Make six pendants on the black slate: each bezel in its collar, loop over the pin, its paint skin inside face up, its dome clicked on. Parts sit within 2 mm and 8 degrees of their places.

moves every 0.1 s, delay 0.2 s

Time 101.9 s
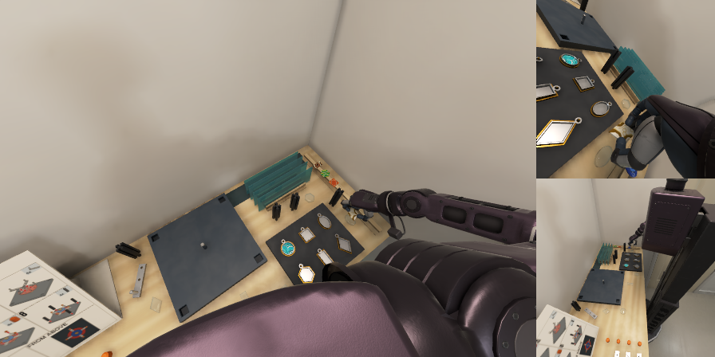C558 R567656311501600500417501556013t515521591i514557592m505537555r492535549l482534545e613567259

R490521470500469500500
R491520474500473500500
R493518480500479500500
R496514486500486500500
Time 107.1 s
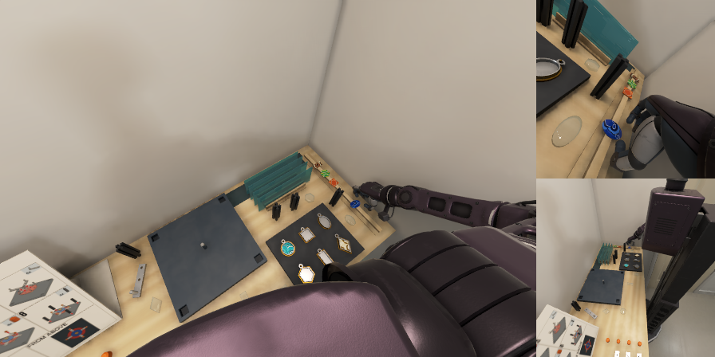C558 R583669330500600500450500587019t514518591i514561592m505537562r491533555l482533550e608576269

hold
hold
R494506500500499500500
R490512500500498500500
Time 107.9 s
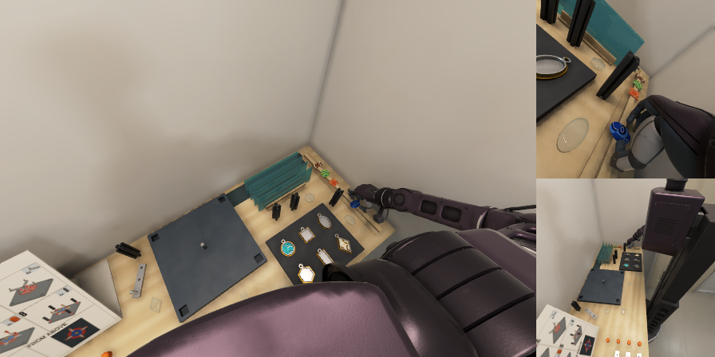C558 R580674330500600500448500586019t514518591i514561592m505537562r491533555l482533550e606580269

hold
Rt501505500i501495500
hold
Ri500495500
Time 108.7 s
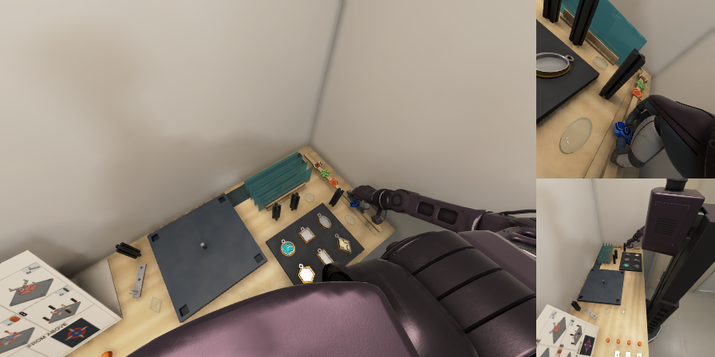C558 R579675330500600500448500585013t515521591i514556592m505537562r491533555l482533550e606583268

Rt500505499i500496499
Rm500500497r500500498l500500498
Ri501495499m500500497r500500498l500500498
Rt500504498r500500498
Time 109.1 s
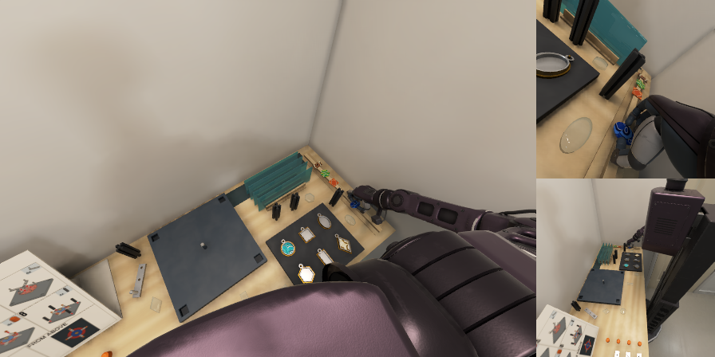C558 R579675330500600500448500585013t514521591i514556591m505537559r492534553l482533548e606583268

hold
R499496496500498499500m500500498r500500498l500500498
R499488490500495499500
R499484478500488500500
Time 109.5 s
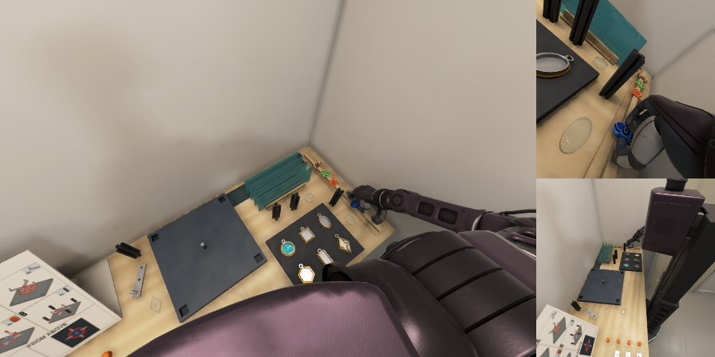C558 R579675330500600500448500585013t514521591i515556592m505537556r492533551l482533546e606583268

R500485464500479500500
R501489452500472500500m500501499r500501499l500501499
R502491449500469500500
R498494454500469501500
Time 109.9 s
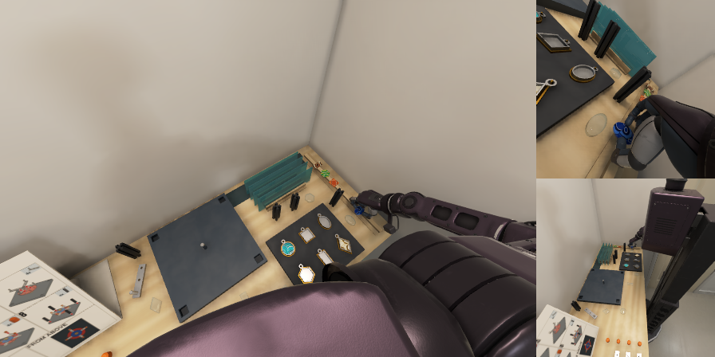C558 R580670320500600500431501573012t514522591i515556592m505537555r492533550l482533545e609579261

R492495465500469501500e500500485
R484495478500468500500e501497504
R477495491499468500500r500501499e500499519
R470496504499468500500e497503531
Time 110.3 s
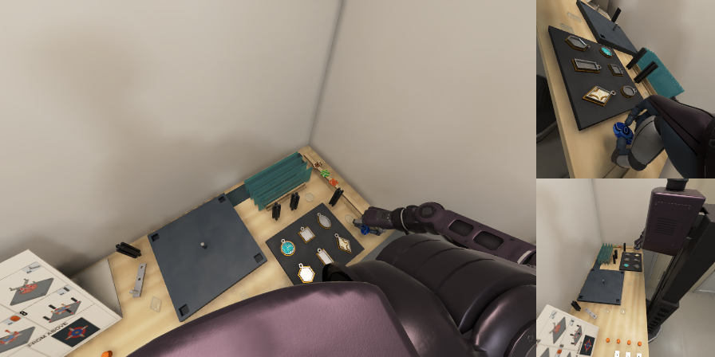C558 R578667303500600501407500537013t514522591i515556592m505538554r492534549l482534544e609579249

R463496516499469500500
R459496523500469500500
R458497526500469500500
R460500523500470500500
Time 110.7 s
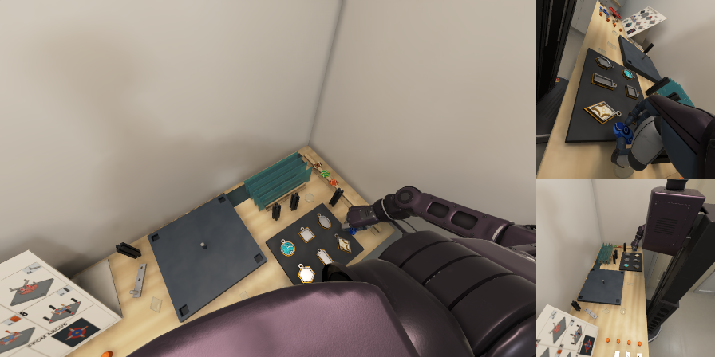C558 R566666305500600500400500494013t514522591i515556592m505538554r492535548l482534544e608580260

R466504517500472500500
R474507509500477500500e478520525
R482509502500483500500e486509520
R490507499500490500500e493502512
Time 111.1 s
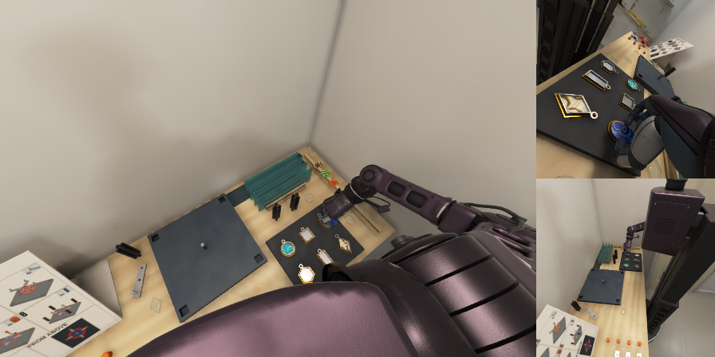C558 R552667313500600500411500455013t514522591i515556592m505538554r492535548l482534544e599592273

R496503498t500502500i500496498r500500501
Rt501501500m500499502l501500501
Rr500500502l501500502
hold
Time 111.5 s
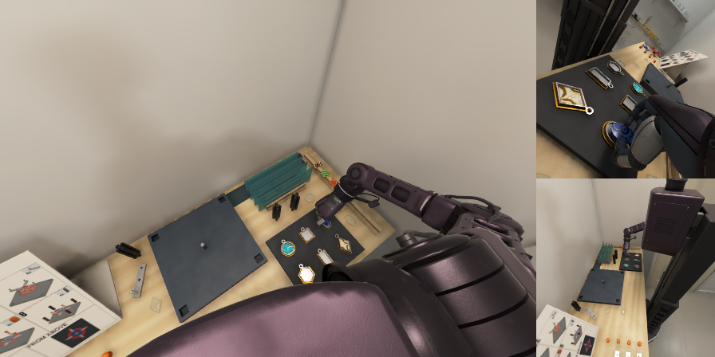C558 R549669313500600499417500444013t514522591i515556592m505538554r492535548l482534544e595594279

Rt500502499m500500501
R499500500500499500500
R499501499500500500500t499503498
R499504498500503500500
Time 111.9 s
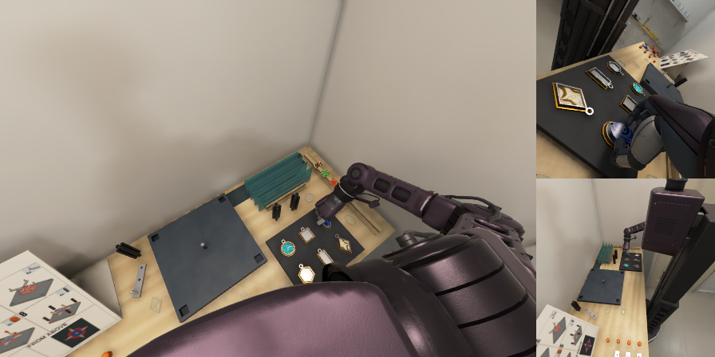C558 R549669313500600500417500444013t515521591i514555592m505537556r492535550l482534545e595594279

R499506498500504500500t500504498i501495498m500500499r500500499l500500499
R499506499
R499505499
hold
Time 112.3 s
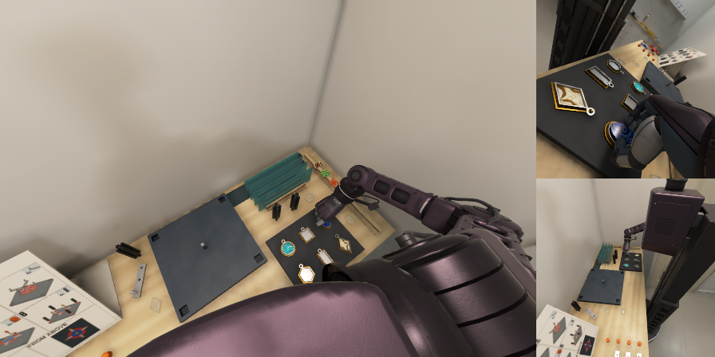C558 R548671312500600499416500446012t515521591i514556592m505537556r492535550l482534545e595595278

Rt500502499i500497499
Rt500501500i499500500
Rt500498500i500502500
Rt500496500i500504500
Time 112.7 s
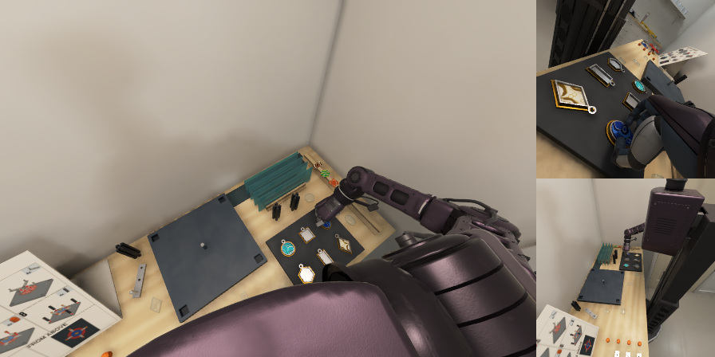C558 R549672312500600499416500446012t515521591i514556592m505537555r492535549l482534545e594596278

hold
R499500500t500498500
hold
hold
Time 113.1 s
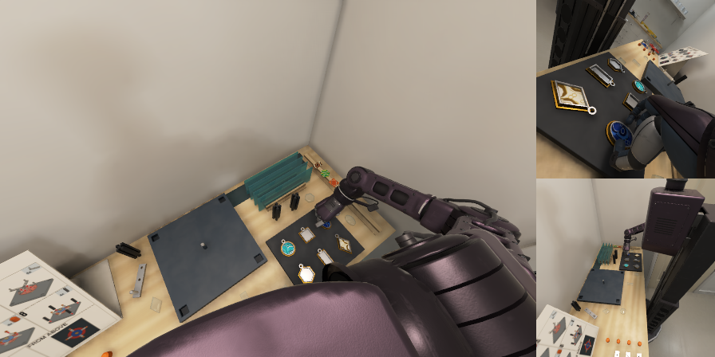C558 R548672312500600499416500446018t515518591i514559592m505537555r492535549l482534545e594596278

R498495501
R497487503
R496482506m500500502r500500502l500500501
R494483508t499501500m500500504r500500503l500500502
R495488507m500500505l500500503
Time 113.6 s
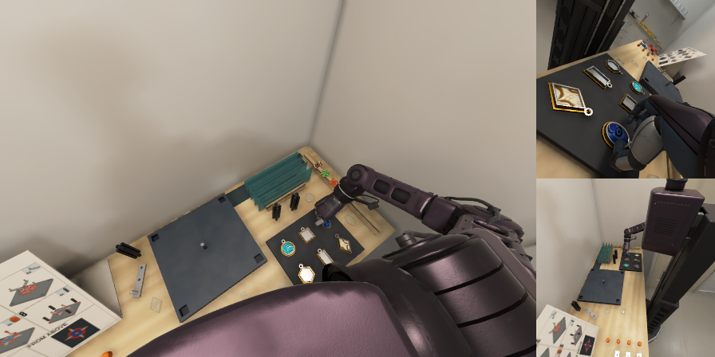C558 R548669313500600500416500446018t515518591i514560592m505537555r492535549l482534545e595595278

Rm500500505r500500503
Rl500498503
Rl500499503
Rr500500501
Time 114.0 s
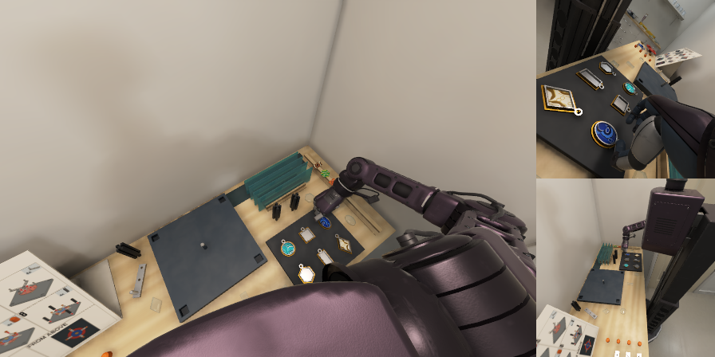C558 R547665315500600499416500446017t514519591i514560592m505537561r492535553l482534547e595593280

hold
Rr500499501
hold
hold
Rr500499501
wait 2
R500489504500503500500t500502499i500498499
R501476509500507500500t500505498i500495498m500500499r500501499l501500499
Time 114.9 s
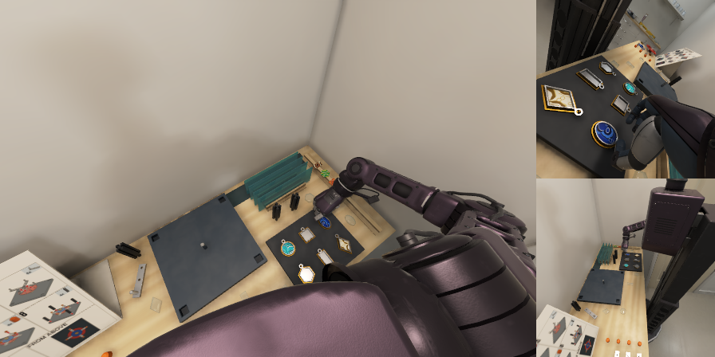C558 R547665315500600499416500446017t514519591i514560592m505537562r492534555l482533550e595593280

R502462514501511500500t500502499i500498499m500500501r500501500l501499500
R501455517500514500500t500504499i500496499m500500499r500500499l500500499
R502455524500519500500t500499501i500500501m500500501r500500501l500499500
R503461531500525500500t500502500i500497500m500500499r500500499l500500499
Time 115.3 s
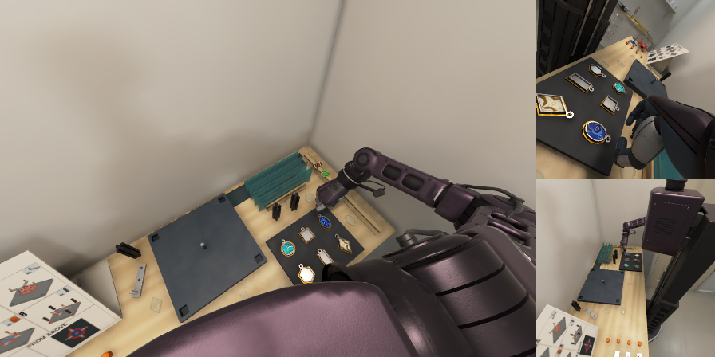C558 R547654319500600500410500456012t514522590i514556590m505537562r492534555l482533550e598588280

R504478537500529500500t500500501i500500501m500500501r500500501l500500501
R504494540500531500500t501499501i500501501
R504508541500533500500t500499501
R503514540500533500500t500499500
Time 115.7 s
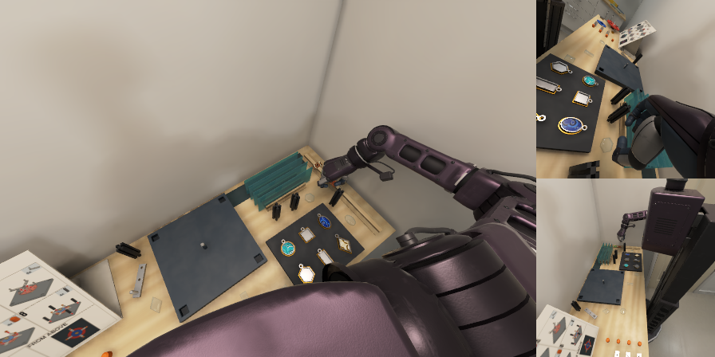C558 R549642330500600500401500484010t514523590i515555591m505537562r492534555l482533549e602580281

R503517540501532500500
R503518540501532500500
R503519540501532499500
R503519540500533499500
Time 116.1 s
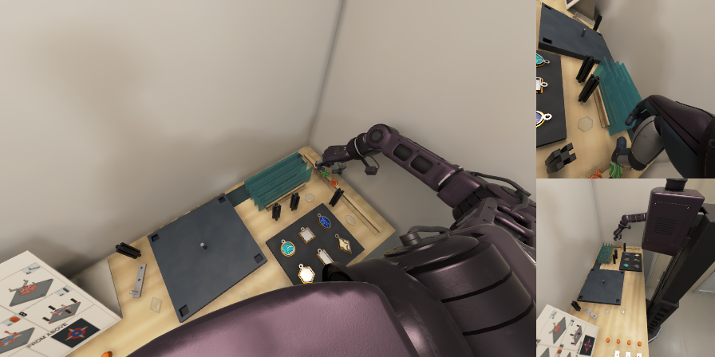C558 R551647348500600499406500534012t514522590i515556592m505537563r492534556l482533550e598586283

R504521541501533499500
R504523540501532499500
R504530533501526499500
R504534525501519499500
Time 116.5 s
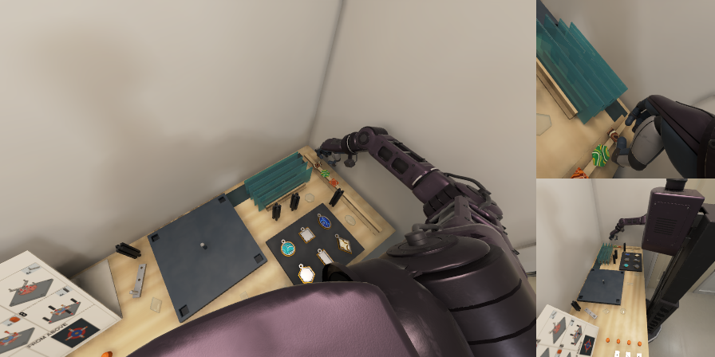C558 R553655365500600499430500572012t514522590i515556592m505537563r492534556l482533550e590593288

R503532513501511499500
R502525505
R500514500
hold
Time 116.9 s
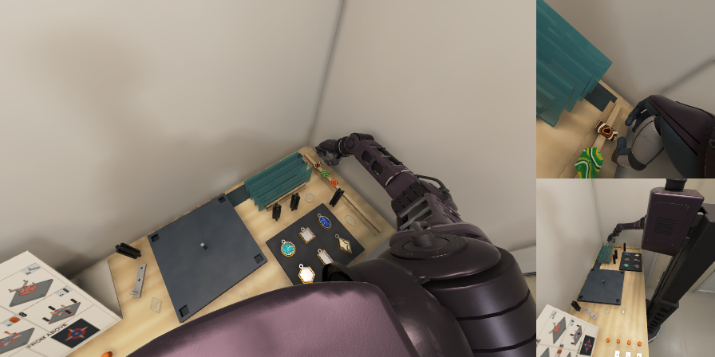C558 R554667374499600500449500586012t514522590i515556592m505537563r492534556l482533550e579600293

hold
hold
R494507498500496500500
R490514498500492500500
R488516497500493500500
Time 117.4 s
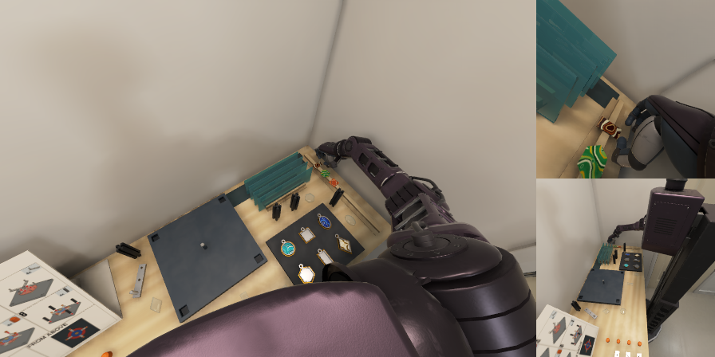C558 R555669374500600500449500586012t514522590i515556592m505537563r492534556l482533550e577601294

R490512497500496500500
R494506497500498500500
hold
hold
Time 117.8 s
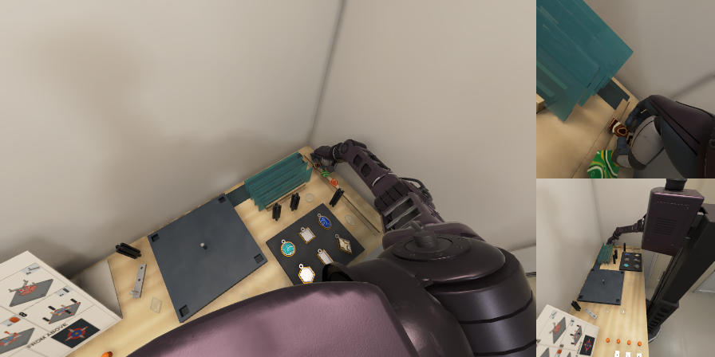C558 R551675373500600500442500581012t514522590i515556592m505537563r492534556l482533550e571603295

Rt500505500i500495500
hold
hold
Rt500498500i500500501
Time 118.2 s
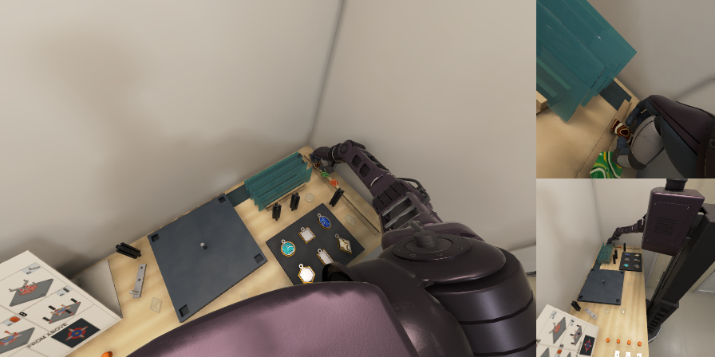C558 R550675373500600500441500581012t514522590i515556591m505537563r492534556l482533550e571603296

Rt500501499i500498499m500500499r500500499l500500499
Rt501502498i501496498m500500497r500500497l501500498
hold
Rt501503499i501496499m500500497l501500498
R499500499m500500497r500500498l500500498
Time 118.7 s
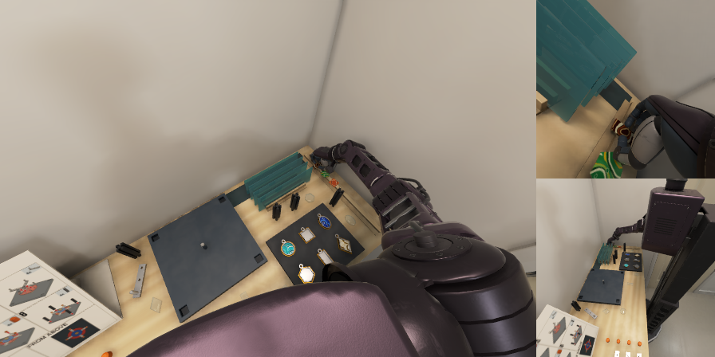C558 R551675373500600500441500581007t514525590i515553591m505537561r492534555l482533550e571603296

Rr500500498l500500498
Rm500500497r500500498l500500498
hold
R499494496500499500500m500500497r500500498l500500498
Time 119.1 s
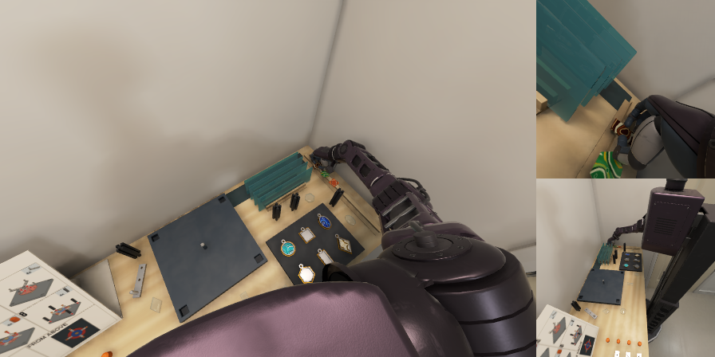C558 R551675373500600500441500581007t515525590i515552591m505537557r492534552l482533547e571603296

R499482492500496500500
R499467486500493500500
R498454481500491500500t500505499i500496499m500501499r499501499l500501499e540478486
R498447477500490500500
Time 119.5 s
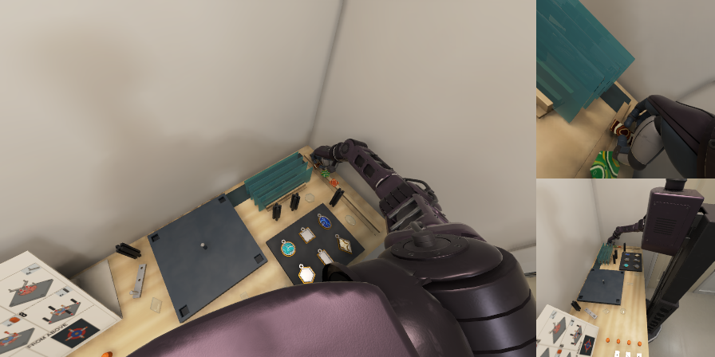C558 R551671371500600500438500579007t515525590i515552591m505537554r492534550l482533545e574603294

R498445475500488500500
R497451469499485500500
R496459460499480501500t500504498i501495498r500501499l500501500
R496476451499476501500
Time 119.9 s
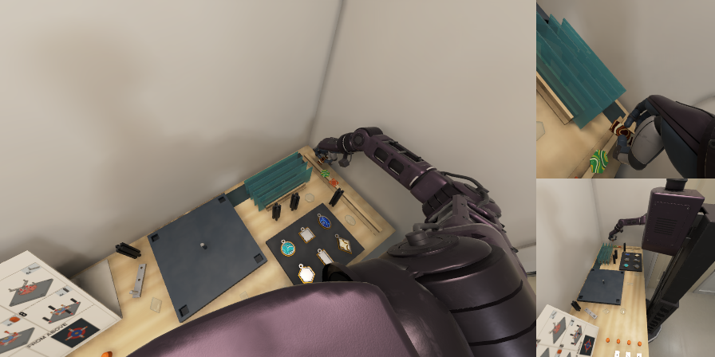C558 R550651363501600501428500569007t514525591i515552592m505538554r491534549l482534544e590593289

R496495445500473501500
R496509443500472500500
R496517443499472500500
R496520444499472500500
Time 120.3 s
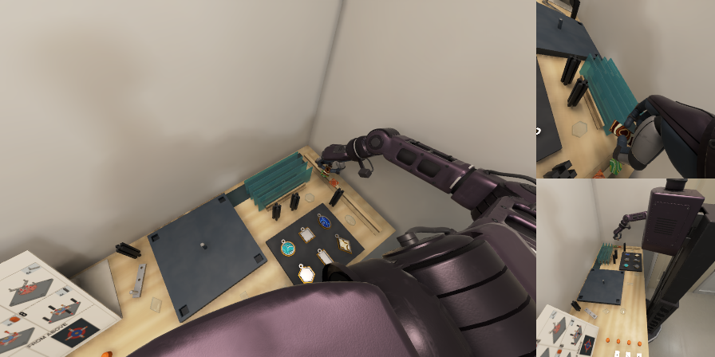C558 R549644343500600501409500542008t514525591i515552592m505538554r491535548l482535544e601581282

R495521444499472501500
R495521444499472501500
R496520444500473500500
R496520444500473500500
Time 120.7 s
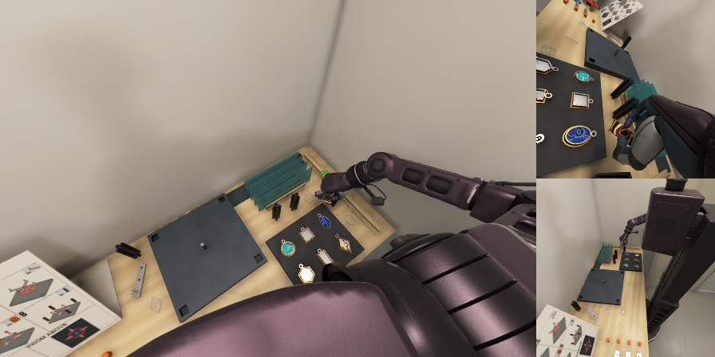C558 R548652321500600500400500505008t514525591i515552592m505538554r491535548l482535544e605577276

R496520444499473500500
R496521446499474500500
R496522450500475500500
R496522459500480500500
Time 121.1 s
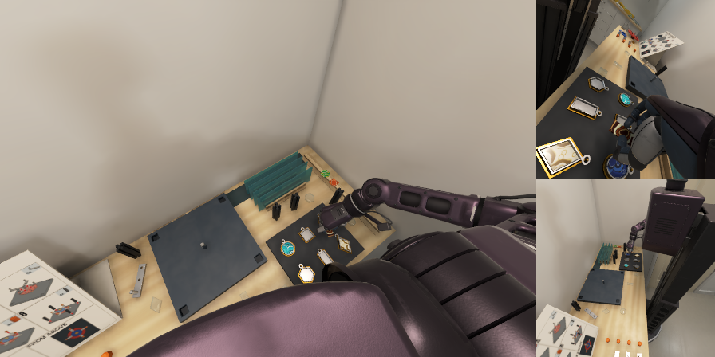C558 R546660298500600500405500468008t514525591i515552592m505538554r491535548l482535544e606578272

R497519471500486500500
R498513483499492500500
R499506493
hold
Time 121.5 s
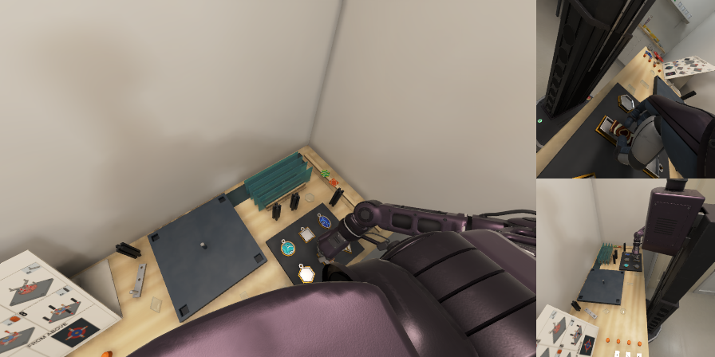C558 R546668284500600500416500445008t514525591i515552592m505538554r491535548l482535544e605583268

R499500501500500499500
hold
hold
R499503500500501500500t501506497i501495497
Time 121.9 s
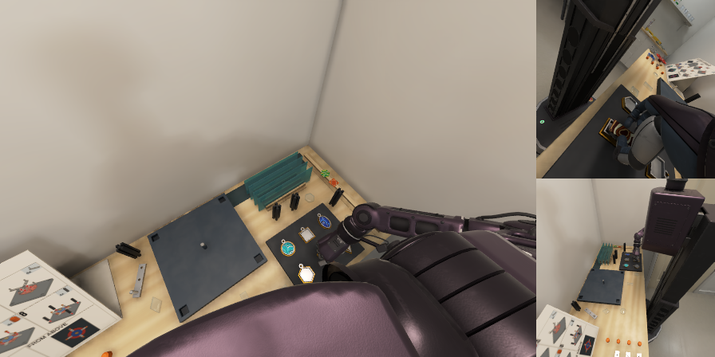C558 R546669283500600500417500444008t514525591i515552592m505538554r491535548l482535544e605585268

R498506500500502500500t501509496i501492496
R498507499r500501499l500500499
R498505500t501510496i502491496m500500499
R499503500
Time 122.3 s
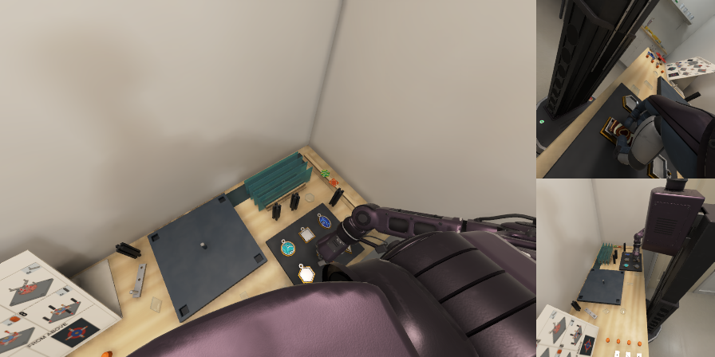C558 R545671283500600500416500445007t514525591i515552592m505538554r491535548l482535544e604586267

Rt500508497i501493497
Rt500502499i500498499m500500501
Rt500499500i499501500m500500501
Rt500496500i499504500
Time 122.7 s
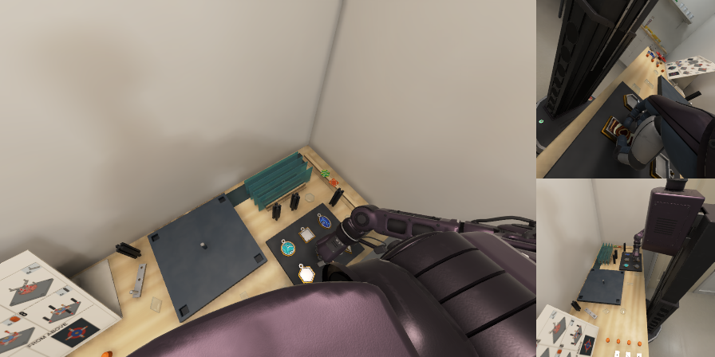C558 R545672283500600500416500445007t514525591i515552592m505538553r492536547l482535543e604587267

Rt500495500i499505500
Rt500497500
Ri500504500m500500501r500499501l500500501
Ri500502500m500499504l501498502
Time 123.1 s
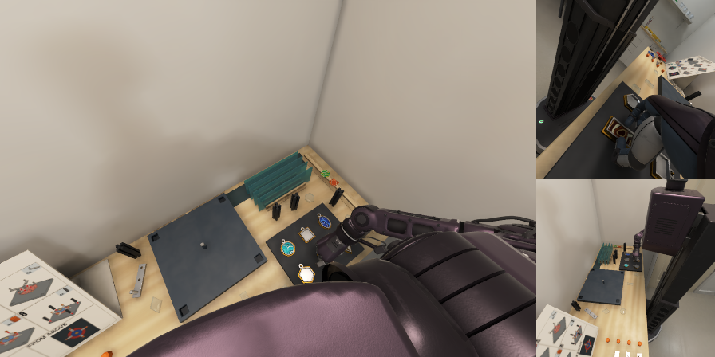C558 R545672283500600500416500445013t514521591i514555592m505538554r492536547l482535543e604587267

R499499500i500501500m500500505r500497503l501498504
R498491502m500500505r500499505l500499503
R496484504m500500505l500500502
R494482507r500500503l500500501
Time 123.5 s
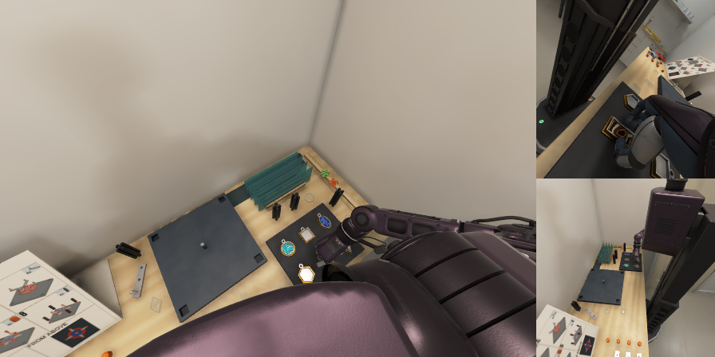C558 R545672283500600500416500445014t514521591i514558592m505537558r492534550l482533546e604587267

R494486508r500500503l500500501
R496491506r500500502l500500501
Rr500500502l500500501
Rl500500501
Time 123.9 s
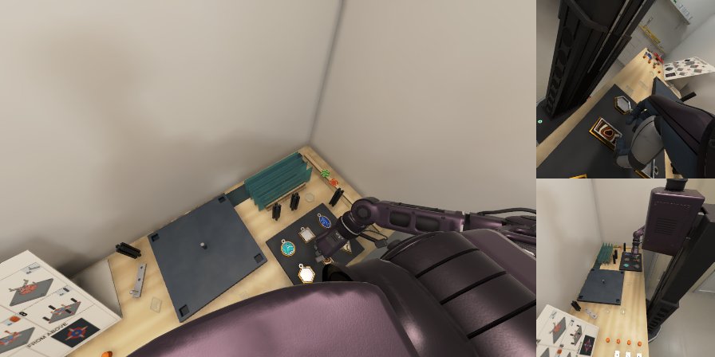C558 R544665285500600500416500445014t514521591i514558592m505537562r492534554l482533547e605584269

Rl500500501
R498500500l501500502
R497498506500504500500t499494500i499506500
R495495516500511500500
R493491528500519500500
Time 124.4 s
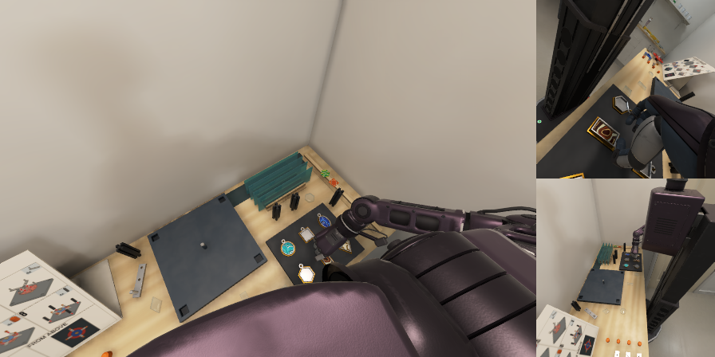C558 R544665286500600500416500445014t514521591i514558592m505537562r492534555l482533549e605583270

R491488538500526500500
R491486544500531500500
R493484547500533500500
R495484547501534500500
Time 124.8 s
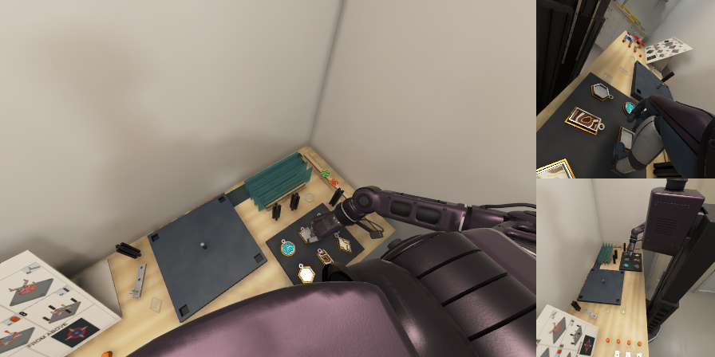C558 R541661298500600500404500471023t513515591i513564592m505537562r492534556l482533550e605583271

R498484545501533500500
R501484544500533500500
R505484544500533500500
R510485542500533500500
